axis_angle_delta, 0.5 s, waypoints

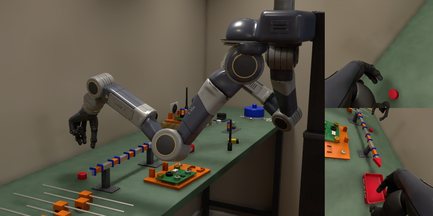R 401 -261 139, 0 0 -100, 71 70 0, 17, tips 15 25 124, 15 70 126, 6 43 74, -10 40 66, -21 39 59. L 613 212 129, -1 0 -100, -94 34 1, 48, tips 15 -16 124, 23 -78 126, 6 -79 125, -10 -40 66, -22 -40 60. Base. Camera -312 1389 533, 47 -86 -19, -88 -48 1

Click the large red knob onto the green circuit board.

right position: 0.0 0.0 0.0; rotation: -0.50 -0.25 -0.83 0.6; gripper: 1.6; thumb: 0.0 0.0 0.0; index: 0.0 0.0 0.0; middle: 0.0 0.0 0.0; ring: 0.0 0.0 -0.1; little: 0.0 0.0 0.0
left position: 2.0 0.7 -7.8; rotation: 0.32 -0.85 -0.43 0.4; gripper: 4.8; thumb: 0.0 0.0 0.0; index: 0.0 0.0 0.0; middle: 0.0 0.1 0.0; ring: 0.0 0.0 -0.1; little: 0.1 0.1 -0.1
base: 0.0 -0.1 0.0
